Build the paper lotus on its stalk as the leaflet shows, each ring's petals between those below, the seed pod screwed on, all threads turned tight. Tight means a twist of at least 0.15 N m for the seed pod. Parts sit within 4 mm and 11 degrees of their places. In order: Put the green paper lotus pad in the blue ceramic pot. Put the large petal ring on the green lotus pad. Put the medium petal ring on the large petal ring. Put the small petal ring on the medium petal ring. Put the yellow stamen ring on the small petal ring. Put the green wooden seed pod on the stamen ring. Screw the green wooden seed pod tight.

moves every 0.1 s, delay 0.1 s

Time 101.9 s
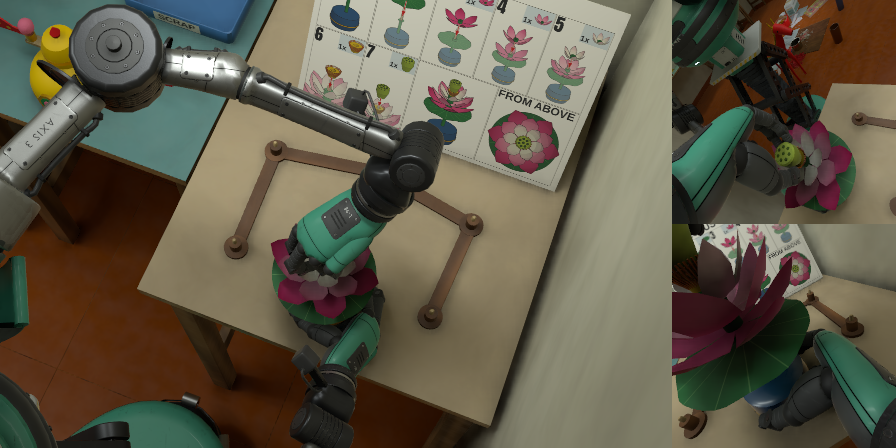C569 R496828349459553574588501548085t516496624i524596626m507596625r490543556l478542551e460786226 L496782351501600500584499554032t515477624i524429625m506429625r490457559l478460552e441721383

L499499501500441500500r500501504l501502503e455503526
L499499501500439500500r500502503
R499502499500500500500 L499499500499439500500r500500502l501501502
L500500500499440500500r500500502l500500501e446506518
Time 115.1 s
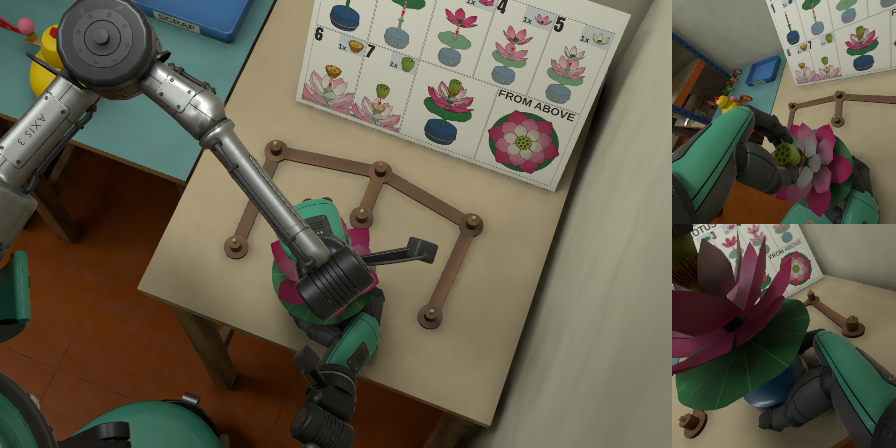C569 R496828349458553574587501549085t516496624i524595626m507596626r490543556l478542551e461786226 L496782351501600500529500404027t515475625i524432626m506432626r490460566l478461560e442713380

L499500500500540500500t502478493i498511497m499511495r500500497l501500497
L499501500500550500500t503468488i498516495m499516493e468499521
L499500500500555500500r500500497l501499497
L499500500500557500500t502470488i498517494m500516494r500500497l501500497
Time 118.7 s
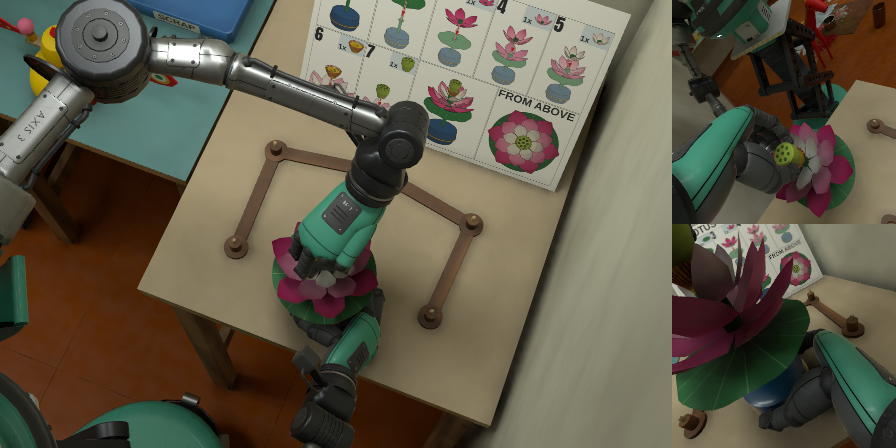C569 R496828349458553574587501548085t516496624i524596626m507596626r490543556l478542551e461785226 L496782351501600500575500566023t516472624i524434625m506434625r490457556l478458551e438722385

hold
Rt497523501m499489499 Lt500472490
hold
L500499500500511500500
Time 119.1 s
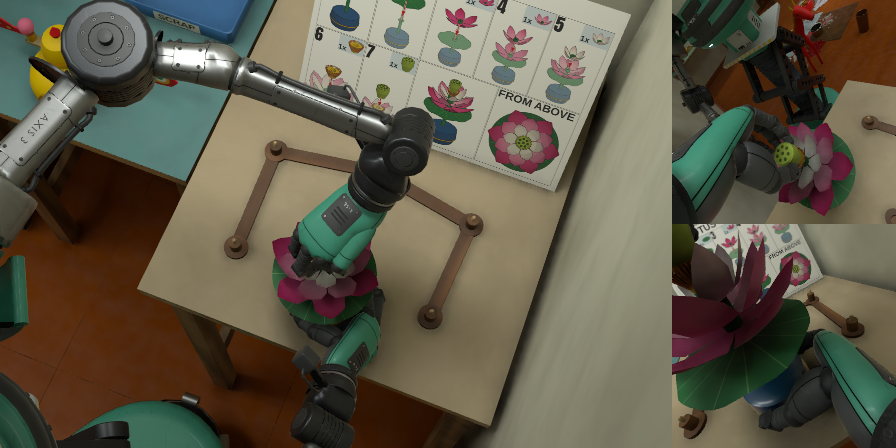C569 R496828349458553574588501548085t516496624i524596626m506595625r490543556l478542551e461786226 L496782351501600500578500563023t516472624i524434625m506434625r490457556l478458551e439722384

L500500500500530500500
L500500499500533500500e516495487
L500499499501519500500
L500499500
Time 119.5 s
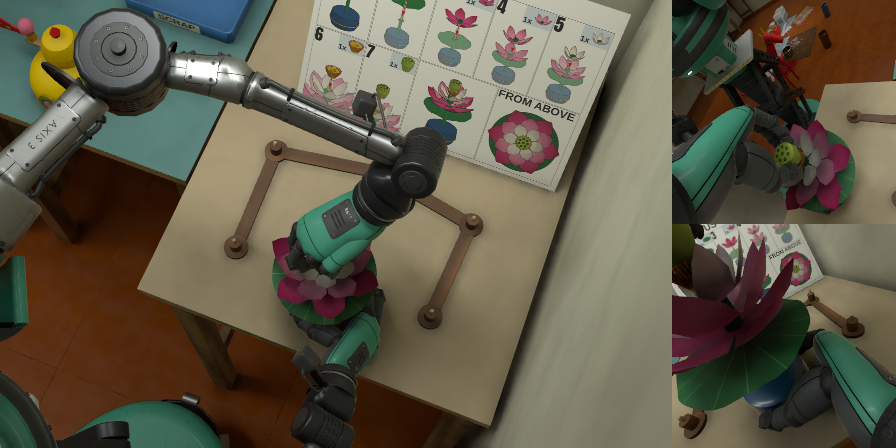C569 R496828349458552574587501548085t516496624i524596625m506595625r490543556l478542551e461786226 L496782351501600499594499533023t515472624i524434625m506434625r490457556l478458551e444721381

hold
hold
L500500500500521500500
L500500500500539500500
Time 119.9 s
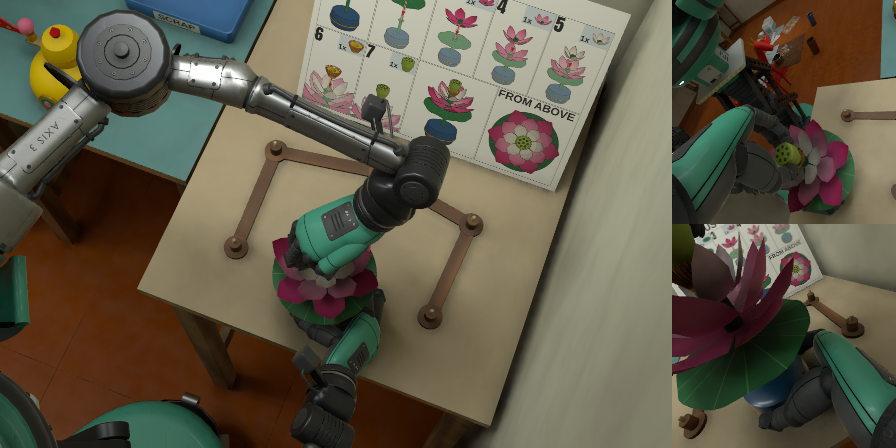C569 R496828349458553574587501548085t516496624i524596625m506595625r490543556l478542551e461786226 L496782351501600500596499530023t515472624i524434625m506434625r490457556l478458551e445721380

L500499499500532501500
hold
hold
L500499500500500500500
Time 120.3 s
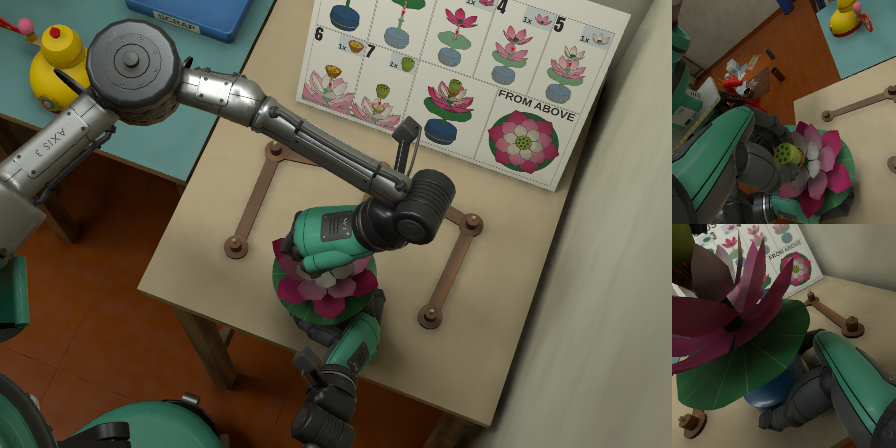C569 R496828349458553574587501548085t516496624i524596625m506595625r490543556l478542551e461786226 L496782351500600500600500494023t515472624i524434625m506434625r490457556l478458551e447721378

hold
Lt500479493i498511497m500511496
Lt500493498i499504499m500504499
Lt500501500i500499500m500499500
L500500500t500501500i500499500m500499500
Lt500501500i500498500m500498500
Lt500502500i500498500m500498500
Lt500505500i500495500m500495500r500501501l500501501
Lr500500503
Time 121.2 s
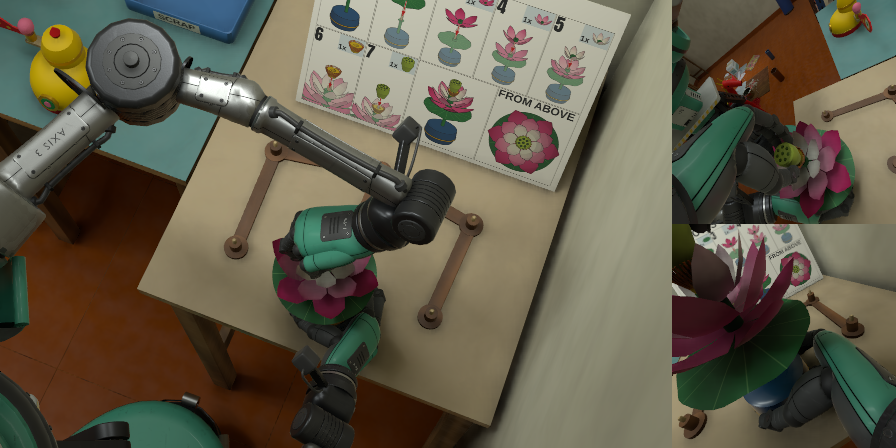C569 R496828349458553574587501548085t516496624i524596625m506595625r490543556l478542551e461786226 L496782351500600500600500494029t515475624i525431625m506431626r490457556l478458551e447721378

Lt500503500i499498500m501498500r500501504l501502505
Ll501501504
L500500500500498500500t500499500r500503504
L500500500500490500500r500502504l500500502
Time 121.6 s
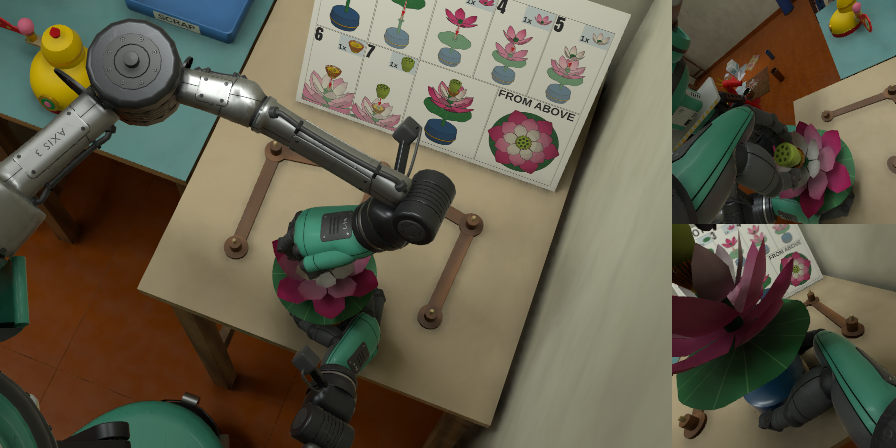C569 R496828349458553574587501548085t516496624i524596625m506595625r490543556l478542551e461786226 L496782351500600500600500494036t515479624i524428625m506428626r490458560l478460555e447721378

L500500500500478500500e496500504
Rt496523501m501489500 L500500501500464500500r500500502l500500502
L500499501500454500500r500500502
L499499501500447500500l500500502e475503520
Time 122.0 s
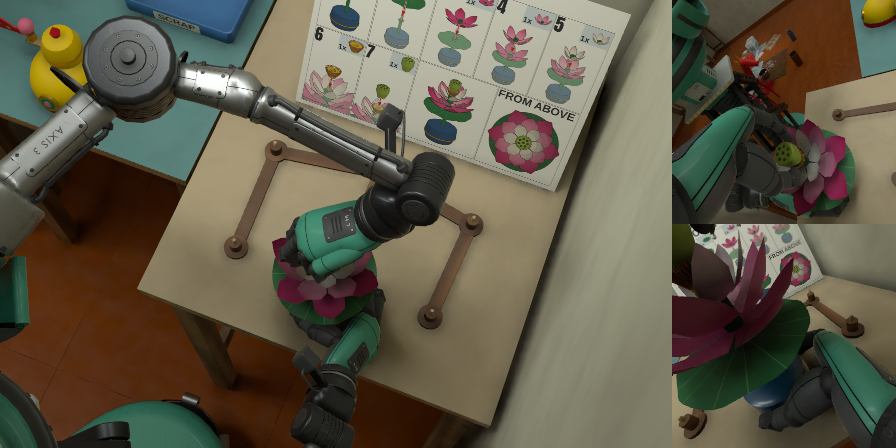C569 R496828349458552574587501548085t516496624i524596625m506595625r490543556l478542551e461786226 L496782351500600500597500523035t515478624i524428625m507428626r490460564l478460557e445721380

L499500501500444500500
L499499501499443500500r500500501
L499500501499443500500e455503525
L500499501500443499500
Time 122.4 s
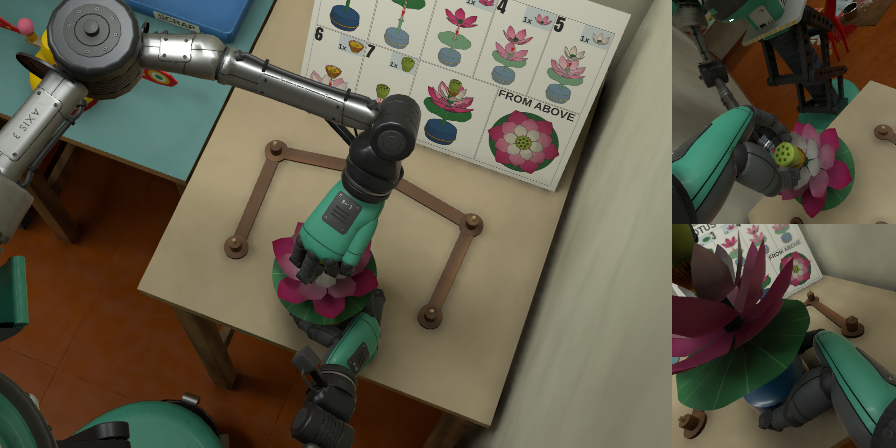C569 R496828349458553574588501548085t516496624i524596625m506595625r490543556l478542551e461786226 L496782351500600500544500590035t515478624i524428625m507428626r490460566l478460559e429723391

L500499500500443499500
L499499500499443499500e449505516
L499499500499444499500
L499500500500447499500
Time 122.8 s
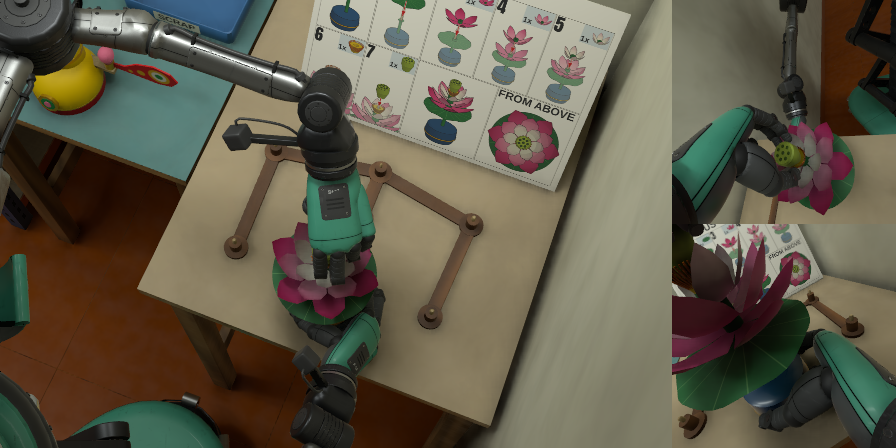C569 R496828349458553574588501548085t516496624i524596625m506595625r490543556l478542551e461786226 L496782352500600501475499597035t515478624i524428625m507428626r490460566l478460559e413724397

L499500499500450499500
L500499499500453499500
L500499499500454500500
L500499499500455500500
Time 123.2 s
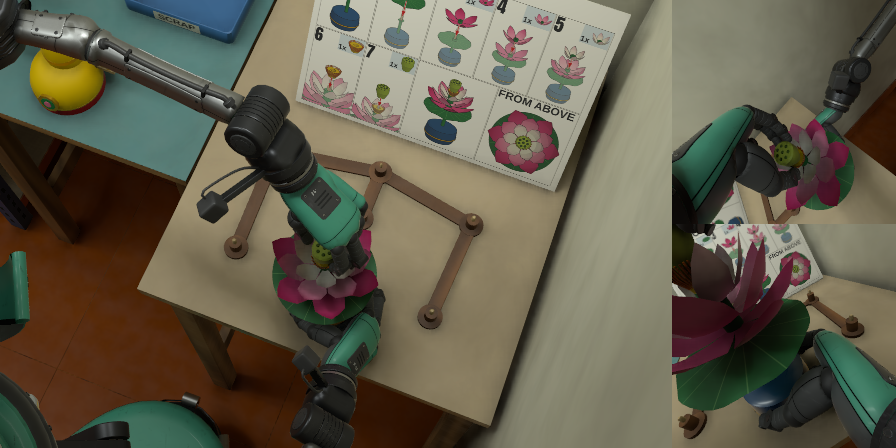C569 R496828349458553574588501548085t516496624i524596625m506596625r490543556l478542551e461786226 L496782352499600500413500549035t515478624i524428625m507428626r490460566l478460559e398728399

L501499499501454499500
L501499499501453499500e517492500
L501500499501450500500
L501499500501446500500e543481492
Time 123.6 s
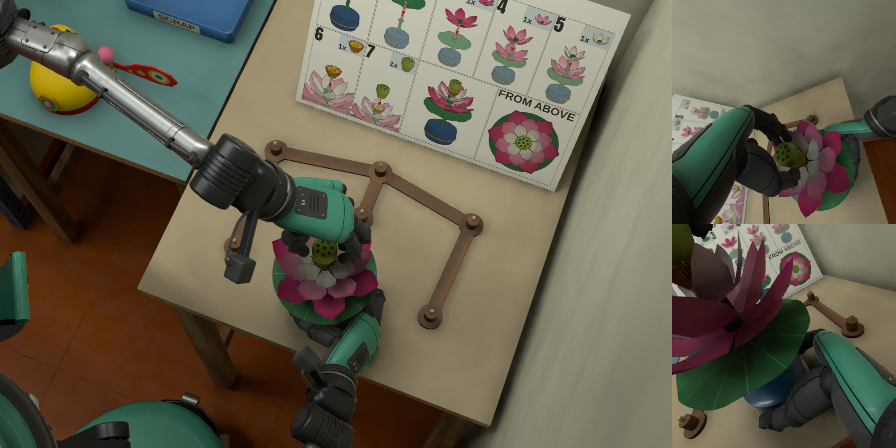C569 R496828349458553574588501548085t516496624i524596625m506596625r490543556l478542551e461785226 L496782351500600499401499485035t515478624i524428625m507428626r490460566l478460559e404725398

Re499503499 L501500499501443501500
L501499500502443500500
L501501499502444501500e557486478
L501499500501447501500t500499500i500501500m500502500
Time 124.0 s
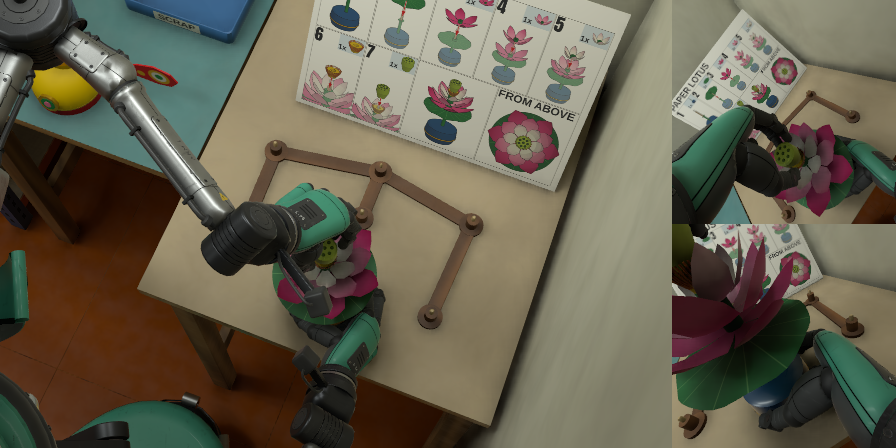C569 R496828349458553574588501548085t516496624i524596626m506595625r490543556l478542551e461786226 L496782351501600499442499418035t515478624i524428625m507428626r490460566l478460559e425719392

L500499500501455502500t500494500i500507500m500506500
L500499499501465502500t500493500i500510500e528495482
L500499499501478501500t500496500i500505500m500506500
L500499500i500501499m500502499
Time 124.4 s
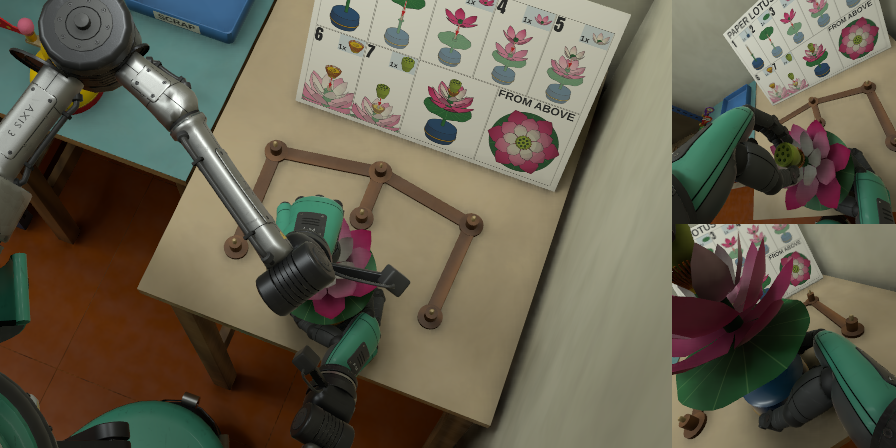C569 R496828349458553574588501548085t516496624i524596626m506595625r490543556l478542551e461786226 L496782351500600500498500400027t515474625i524433626m507432626r490460566l478460559e437717385

L499500500500514501500t502486496i499507498m499508497r500499498l501500499e492494504
L499500501500536501500t504474491i498513496m499513494r500500497l501500497
L499499500500534500500t503478493i498511497m499511496e475496514
L499499500500517499500t500477492i498513496m500512495r500500497
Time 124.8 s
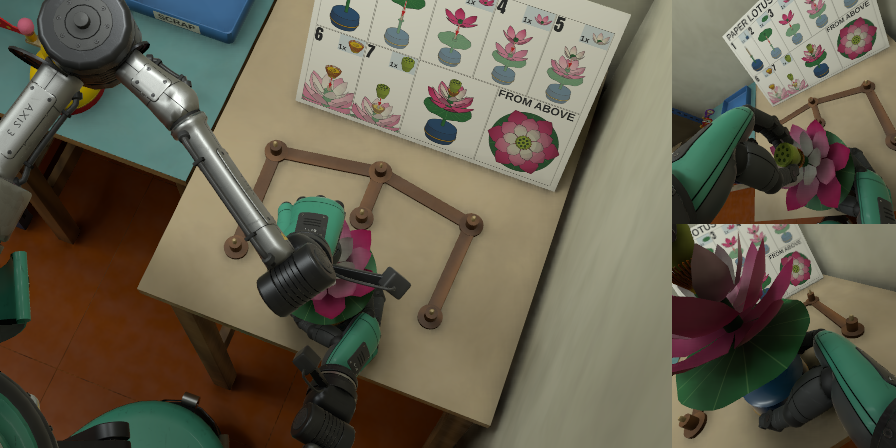C569 R496828349458553574587501548085t516496624i524596625m507596625r490543556l478542551e461786226 L496782351499600500471500404023t517472624i524434625m506434625r491460564l479460557e431715388

Lt499476492r500500497l500500498
L501499500500501500500t498478493m500511496l501499498
Lt499476492m500512496r500500497l501499498
L500499500t500472490i498515496m500514495l500499498
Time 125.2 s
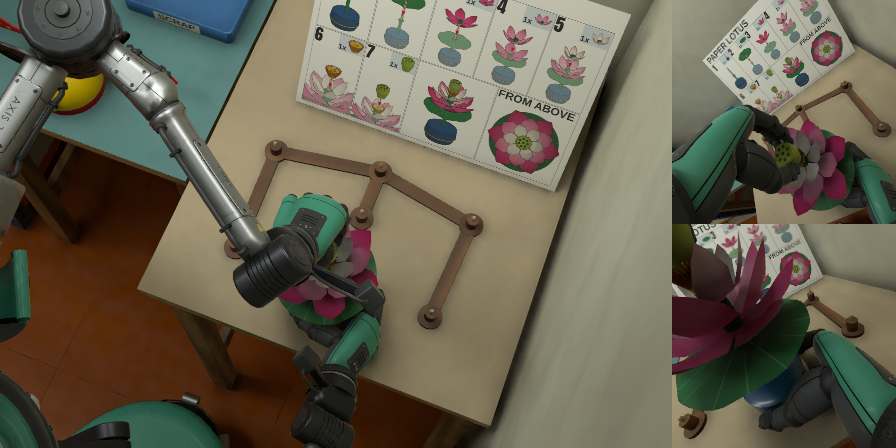C569 R496828349458553574587501548085t516496624i524596626m506595625r490543556l478542551e461786226 L496782351500600500464500407023t517472624i524434625m505434625r491460561l479460555e430715389

Lt500469487i497517494m500515493r499500497l500500498
L500499500500511500500r499499498l500500498
L500499500500525500500t500470488l500499498
L499499501500524500500t500471489i498515495m500514494r500499499
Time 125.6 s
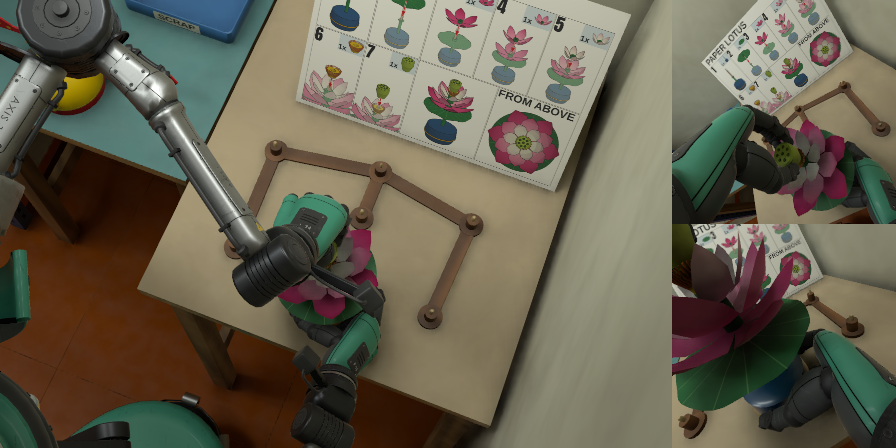C569 R496828349458553574587501548085t516496624i524595626m506595625r490543556l478542551e461786226 L496782351500600500459500409022t516472624i523435625m505434625r490460558l479459552e429716390

L499499501500512499500t499478493i499512497m500511496r500499499
L500499500t499476491i499513496r500499499
L501499500500501500500t498479493i498511497m501510496r500499499l500500499
Lt498478492i498512496m501511495r500499499
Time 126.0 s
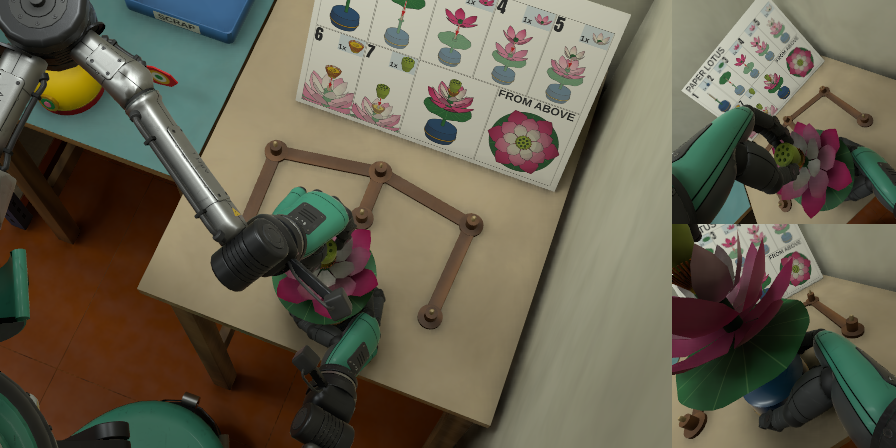C569 R496828349458553574587501548085t516496624i524596626m506595625r490543556l478542551e461786226 L496782351500600500440500420023t516472624i524434626m505434626r490459557l478458551e423717393

L500499500t499475492i498513496m500512495r500498499
Lt500474491i498514496m499513495
L500499500500515500500t500473490m499513494e485502506
L499500501500535500500t500474491m500513495
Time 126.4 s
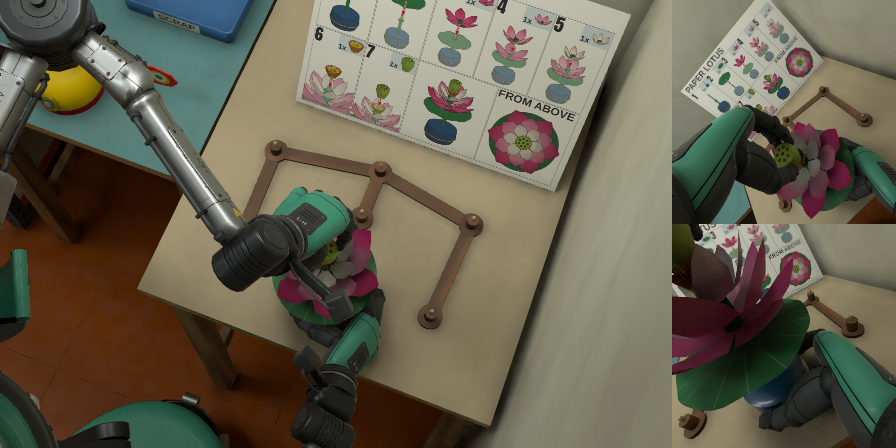C569 R496828349458553574587501548085t516496624i524596626m506595625r490543556l478542551e461786226 L496782351500600500440500420023t515473624i525435625m506434625r490457556l478458550e423717393

L499499501500534500500t500475491i497512496
L499499501500518499500t500474491i497513496
hold
hold
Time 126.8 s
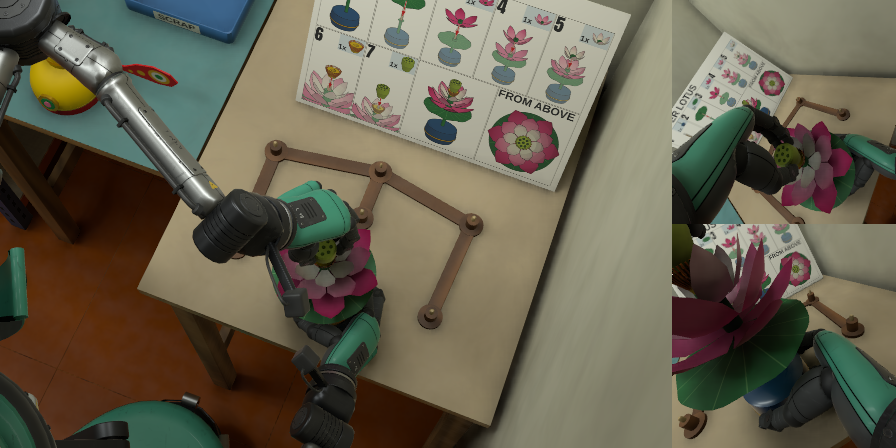C569 R496828349459553574588501548085t516496624i524596625m506596625r490543556l478542551e461786226 L496782351500600500415500448023t515473624i524435626m506434626r490456556l478458550e412721397

L500500500499521501500
L499500501499539501500
L499499502500532499500
hold
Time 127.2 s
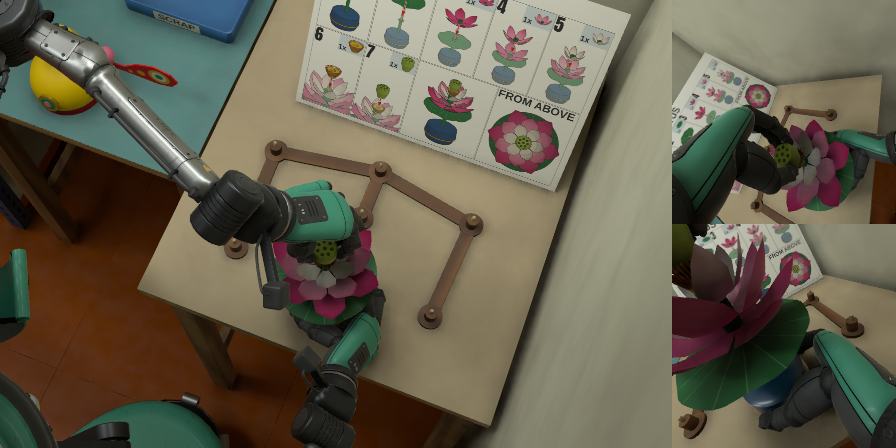C569 R496828349458553574588501548085t516496624i524596625m506596625r490543556l478542551e461786226 L496782351499600500402499479023t515472624i523435626m506434626r490456556l478458550e403725398

hold
hold
L500500500500519501500
L499500501500537501500
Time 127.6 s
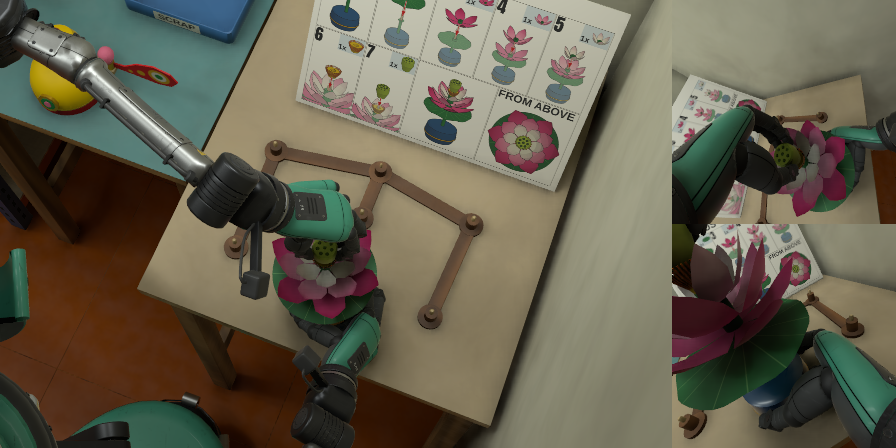C569 R496828349458552574587501548085t516496624i524596626m506596625r490543556l478542551e461786226 L496782351500600500401500486023t515472624i523435626m506434626r490456556l478458550e401725399

L500499501499533499500
L500499501499516499500
hold
hold
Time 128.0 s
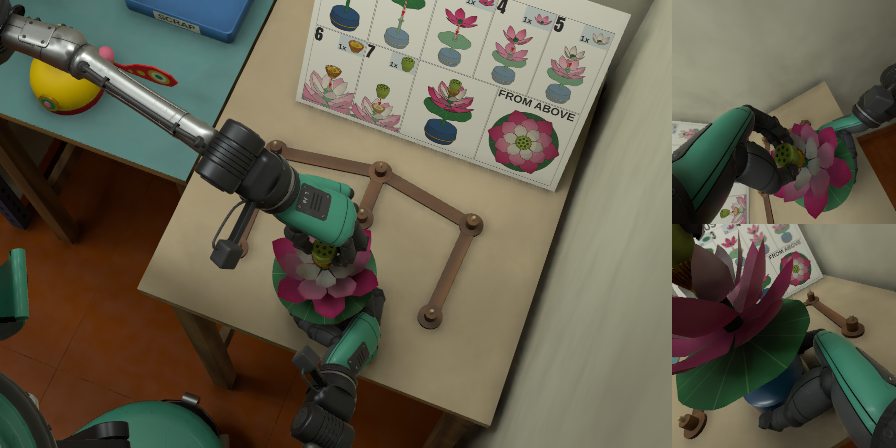C569 R496828349458553574588501548085t516496624i524596626m506596625r490543556l478542551e461786226 L496782351500600500402500522023t515472624i523435626m506434626r490456556l478458550e398727399

L500500501500518500500
L500500501500535500500
L501499501499533500500
L501499500499517500500
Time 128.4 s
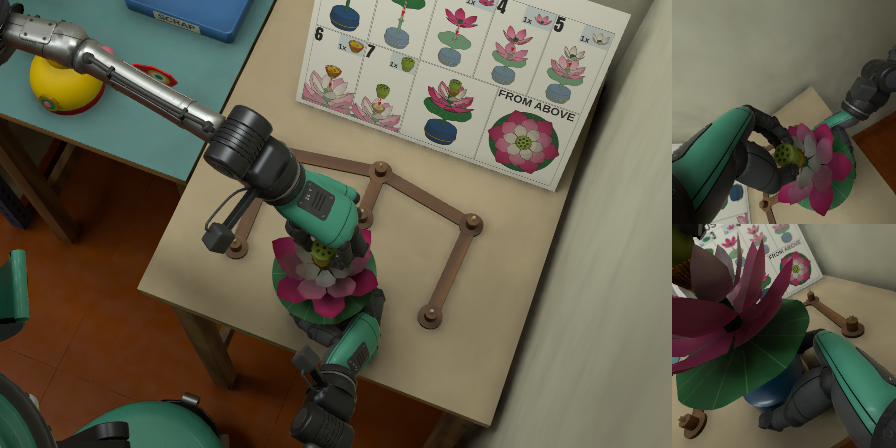C569 R496828349459553574588501548085t516496624i524596625m506596625r490543556l478542551e461786226 L496782351500600500413500550023t515472624i523435626m506434626r490456556l478458550e399727399

hold
hold
L500499500500504500500
L500500501500519500500
